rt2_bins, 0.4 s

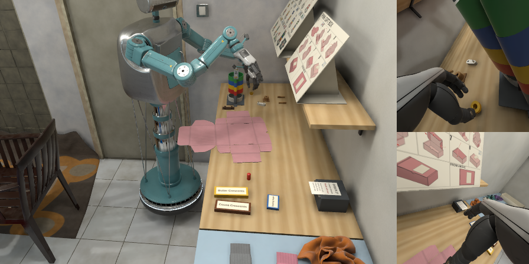R 612 -133 406, 22 21 -95, 72 -70 2, 96, tips 15 -17 120, 21 110 123, 4 111 122. L 459 497 58, 3 -2 -100, -87 50 -3, 35, tips 15 -22 124, 24 -72 125, 6 -72 125. Base. Camera 935 -1541 988, -35 78 -53, 92 38 -5

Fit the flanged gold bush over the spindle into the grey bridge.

0 128 128 128 128 128 128 0 128 128 128 128 128 128 128 128 128 128 128 102 128 126 128 162 128 128 128 128 128 128 128 128 128 128 128 128
